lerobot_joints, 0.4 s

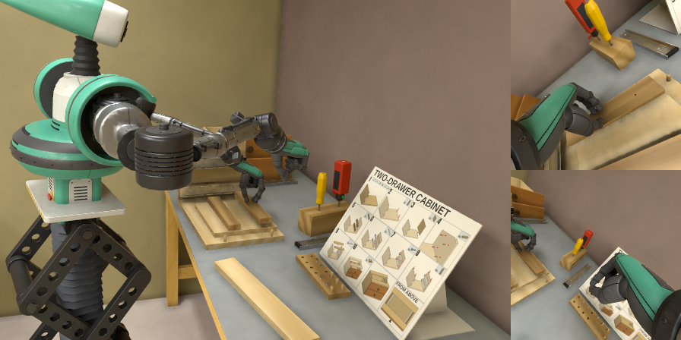R joints 90 98 -87 132 73 -39 34, 440 -283 268, 22 21 -95, 95 17 26, 0, tips 14 40 124, 17 51 125, 6 44 68, -10 41 61, -21 41 55. L joints 72 31 -88 94 39 -61 63, 539 30 80, 0 -1 -100, -98 21 0, 12, tips 14 -33 125, 23 -61 125, 6 -60 125, -10 -40 66, -21 -39 59. Torso joints 320. Base. Camera -279 -1230 646, 52 80 -30, 84 -54 5
{"right_j1.pos": 89.8, "right_j2.pos": 98.3, "right_j3.pos": -86.7, "right_j4.pos": 132.0, "right_j5.pos": 72.8, "right_j6.pos": -39.0, "right_j7.pos": 34.0, "right_grip.pos": 0, "right_thumb_x.pos": 14.3, "right_thumb_y.pos": 39.6, "right_thumb_z.pos": 123.5, "right_index_x.pos": 17.4, "right_index_y.pos": 51.1, "right_index_z.pos": 125.3, "right_middle_x.pos": 6.4, "right_middle_y.pos": 43.9, "right_middle_z.pos": 67.7, "right_ring_x.pos": -9.5, "right_ring_y.pos": 40.8, "right_ring_z.pos": 60.7, "right_little_x.pos": -21.4, "right_little_y.pos": 40.6, "right_little_z.pos": 54.8, "left_j1.pos": 72.2, "left_j2.pos": 31.0, "left_j3.pos": -88.4, "left_j4.pos": 94.1, "left_j5.pos": 38.8, "left_j6.pos": -61.4, "left_j7.pos": 62.9, "left_grip.pos": 13, "left_thumb_x.pos": 14.3, "left_thumb_y.pos": -33.3, "left_thumb_z.pos": 124.5, "left_index_x.pos": 23.5, "left_index_y.pos": -60.8, "left_index_z.pos": 125.5, "left_middle_x.pos": 6.0, "left_middle_y.pos": -60.1, "left_middle_z.pos": 125.4, "left_ring_x.pos": -9.7, "left_ring_y.pos": -40.5, "left_ring_z.pos": 65.8, "left_little_x.pos": -21.1, "left_little_y.pos": -39.5, "left_little_z.pos": 59.4, "t1.pos": 320.2, "forward.pos": 0.0, "left.pos": 0.0, "turn_left.pos": 0.0}

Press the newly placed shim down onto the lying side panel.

{"right_j1.pos": 89.8, "right_j2.pos": 97.8, "right_j3.pos": -86.7, "right_j4.pos": 131.5, "right_j5.pos": 72.9, "right_j6.pos": -39.1, "right_j7.pos": 33.9, "right_grip.pos": 0, "right_thumb_x.pos": 14.9, "right_thumb_y.pos": 42.5, "right_thumb_z.pos": 122.7, "right_index_x.pos": 17.8, "right_index_y.pos": 47.7, "right_index_z.pos": 124.3, "right_middle_x.pos": 6.4, "right_middle_y.pos": 43.9, "right_middle_z.pos": 67.9, "right_ring_x.pos": -9.6, "right_ring_y.pos": 40.8, "right_ring_z.pos": 60.8, "right_little_x.pos": -21.1, "right_little_y.pos": 40.6, "right_little_z.pos": 54.9, "left_j1.pos": 70.6, "left_j2.pos": 30.4, "left_j3.pos": -89.1, "left_j4.pos": 92.3, "left_j5.pos": 37.4, "left_j6.pos": -59.8, "left_j7.pos": 63.1, "left_grip.pos": 12, "left_thumb_x.pos": 14.9, "left_thumb_y.pos": -33.5, "left_thumb_z.pos": 124.6, "left_index_x.pos": 23.4, "left_index_y.pos": -60.5, "left_index_z.pos": 125.4, "left_middle_x.pos": 6.0, "left_middle_y.pos": -60.3, "left_middle_z.pos": 125.5, "left_ring_x.pos": -9.7, "left_ring_y.pos": -40.2, "left_ring_z.pos": 65.2, "left_little_x.pos": -20.9, "left_little_y.pos": -39.5, "left_little_z.pos": 59.5, "t1.pos": 319.6, "forward.pos": 0.0, "left.pos": 0.0, "turn_left.pos": 0.0}
